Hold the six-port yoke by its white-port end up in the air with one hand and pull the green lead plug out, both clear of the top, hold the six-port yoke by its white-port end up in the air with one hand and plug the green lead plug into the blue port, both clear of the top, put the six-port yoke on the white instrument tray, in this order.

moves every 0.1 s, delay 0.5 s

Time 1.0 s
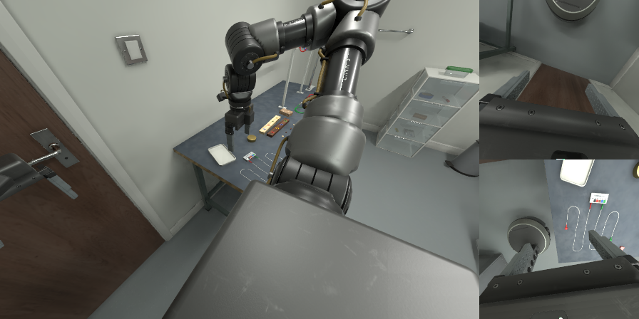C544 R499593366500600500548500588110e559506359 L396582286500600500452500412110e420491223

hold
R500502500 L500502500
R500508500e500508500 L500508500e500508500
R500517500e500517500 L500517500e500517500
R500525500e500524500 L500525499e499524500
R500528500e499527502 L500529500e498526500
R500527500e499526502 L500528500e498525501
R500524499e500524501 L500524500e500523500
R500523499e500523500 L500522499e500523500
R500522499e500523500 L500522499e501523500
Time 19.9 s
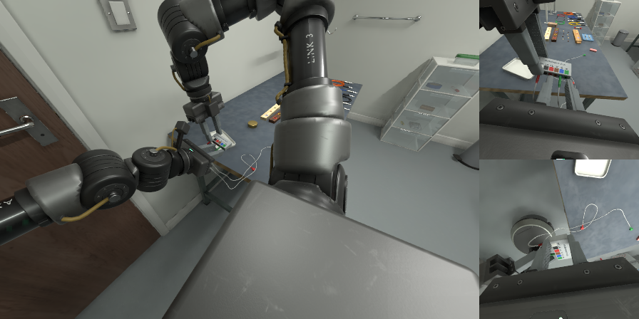C544 R479582357518598496563492577034e526491354 L482586346553539576577515438024e405548246

R499500504500496499500 L480471470
R498502511500492499500 L480467470500500500536
R497503518499487498500 L482467472
R497505523499484498500 L484472477
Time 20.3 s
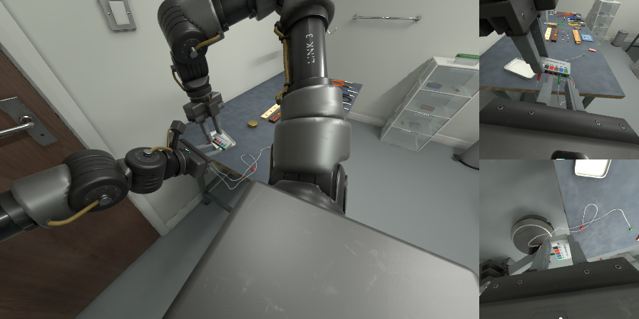C544 R479582357518598496563492577034e526491354 L478581340553539576577515438024e401545242

R497505526499481498500 L489480484
R496506528499480498500e485506505 L494489491
R496506529498480497500e484509507 L498495496
R496506529498480497500
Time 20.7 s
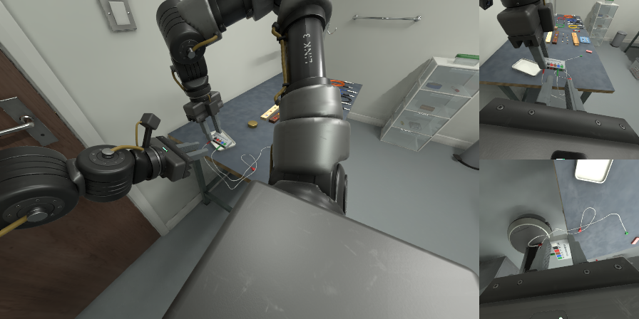C544 R478583361519598497556491583034e523491354 L472571330552538576578515439025e393537231

R496506529499480497500
R496505528499480497500
R496505527499480498500
R496505528499480498500
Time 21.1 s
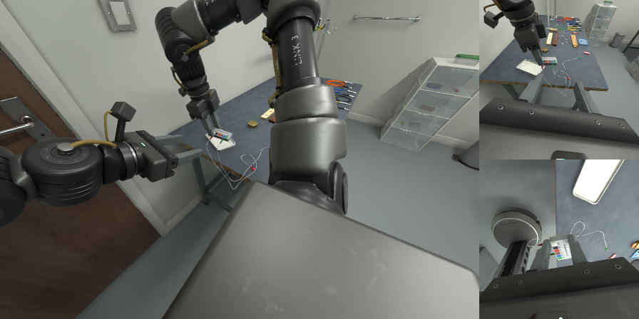C544 R477585371523597500533492594034e517493355 L469565326553538576577515439060e390533226

R496506529499480498500e487510506
R496508528499480497500e487514508
R496513527498480497500
R495522528498480497500e487520511
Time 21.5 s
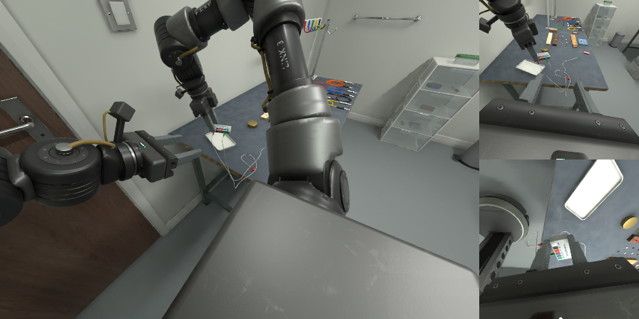C544 R475587382526597504507494600034e510494356 L469566326553539576577515439060e390533226

R495533528499480498500e488526516
R496543526499482498500e490531518
R497548524499483498500e491537520
R497542519499487499500
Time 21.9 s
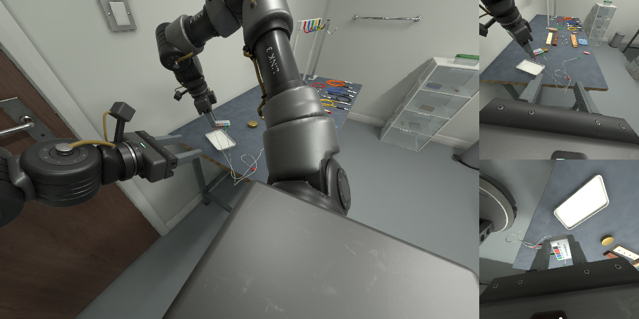C544 R474591393527596509480496598034e505499358 L469566326553539576577515438060e390533226

R498531513500491499500
R499517507500494500500
R499507502
hold
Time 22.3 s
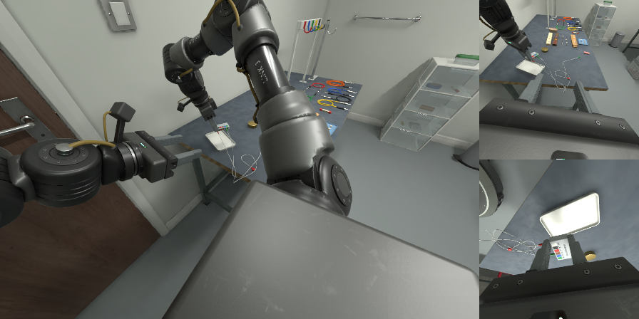C544 R472605403528595514456500590034e500510364 L469566326553539576577515439060e390533226

hold
hold
R500505499
R499512499
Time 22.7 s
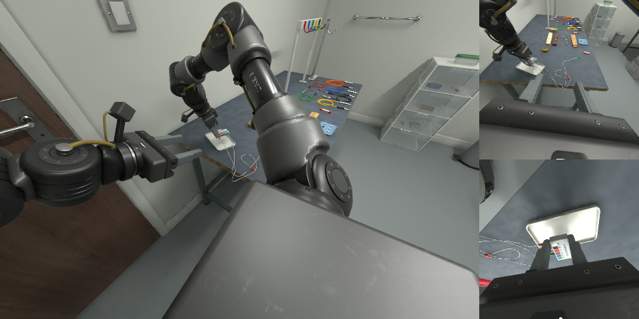C544 R471614407527595516448500586034e498517367 L469566326553539576577515438060e390533226

R499519499
R499520499
R500518499
R500514499500500500512
R500508500
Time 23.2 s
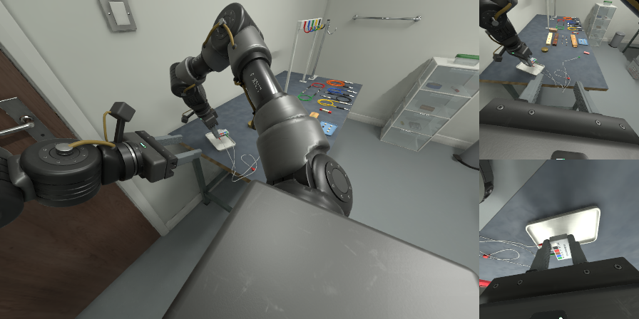C544 R471616407527595516448500585034e498518367 L469566326553539576577515438060e390533226

R500503500
hold
hold
hold
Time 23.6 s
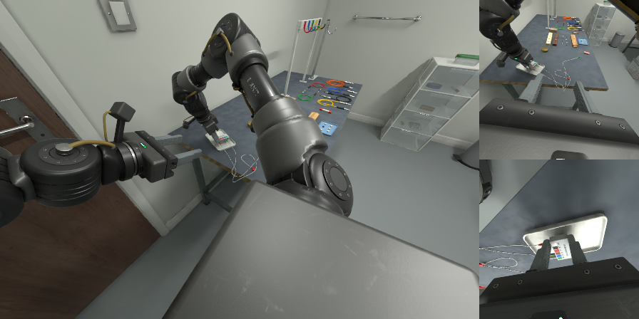C544 R471623406527595516448500586034e496522368 L469566326553539576577515438060e390533226

R500493500
R500485500
R500471500
R500460499500500500524
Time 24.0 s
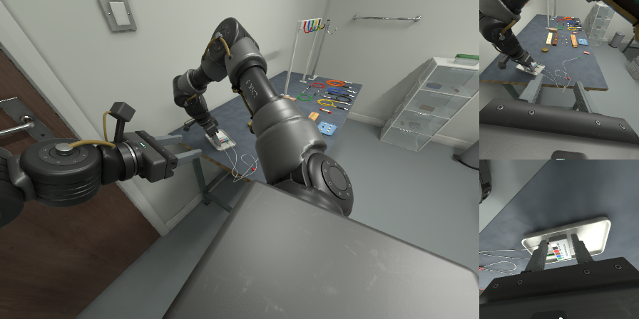C544 R471624407527595516448500586046e496523369 L469566326553539576577515438060e390533226

R500452499
R500453499
R500463500
R500475501
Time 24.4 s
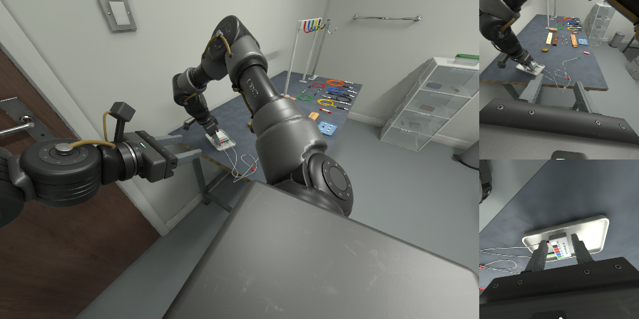C544 R471619406527595516448500586046e497519368 L469566326553539576577515438060e390533226

R500488500
hold
hold
hold
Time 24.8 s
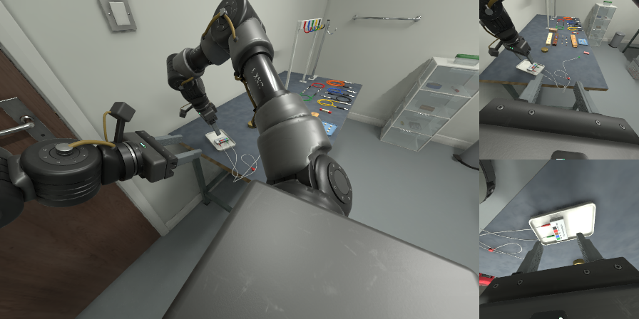C544 R471602406526595516448500586070e499510364 L469566326553538576577515438060e390533226

R508501499500501501460
R518502498500503502500
R535503496499506503500
R548504495499508504500
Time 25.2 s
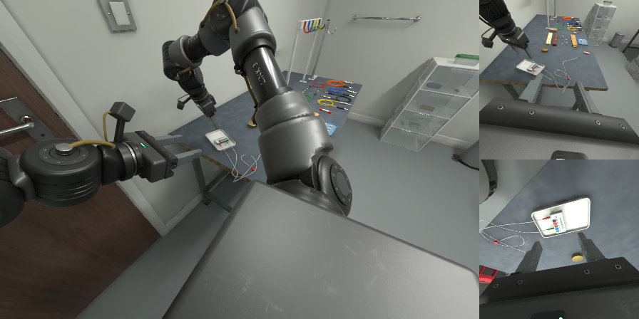C544 R471599406527595516448500586070e499508362 L469566326553539576577515438060e390533226

R557505493498509505500
R560506493498509506500e570501505
R560506492498509506500e567499498
R560505492499509505500e564499493
R561505492499510505500e565506492
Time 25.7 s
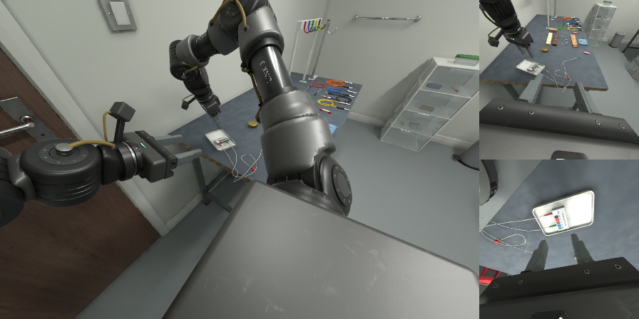C544 R480600406525596514453500588032e513507366 L469566326553538576577515438060e390533226

R561506492498510505500e563506488
R560507493498509505500e557504483
R560506493498509505500e553502479
R560505492498509505500
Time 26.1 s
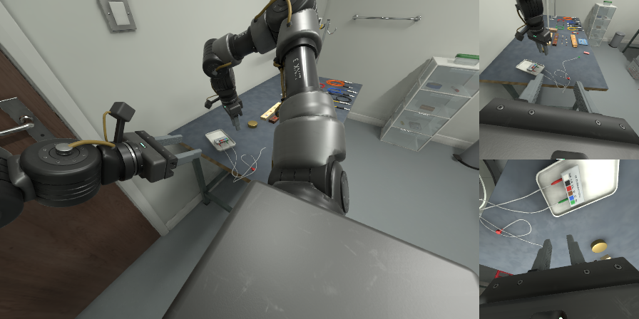C544 R502602403519598509463498593030e539507366 L469566326553539576577515438060e390533226

R560507491498509505500
R559514492499509504500
R557522494499509504500
R554526494498509504500
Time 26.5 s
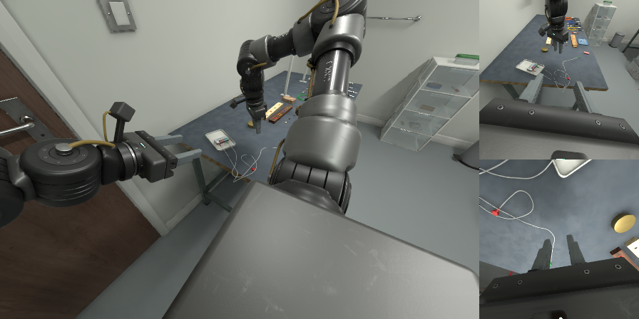C544 R525605400512599505475498597030e562510360 L469566326553539576577515438060e390533226

R549525494498508504500
R539519495499506503500
R526512496500504502500
R513506498
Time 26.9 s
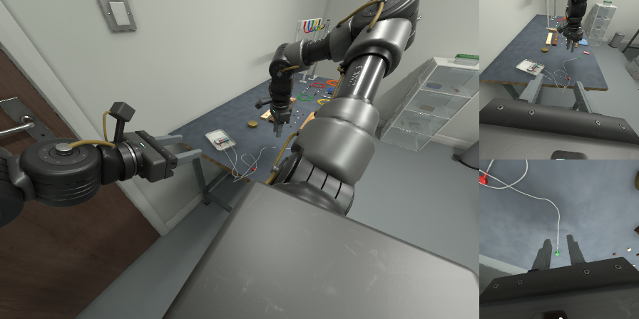C544 R547609398506600502487498599030e579512351 L469566326553539576577515438060e390533226

hold
hold
hold
hold
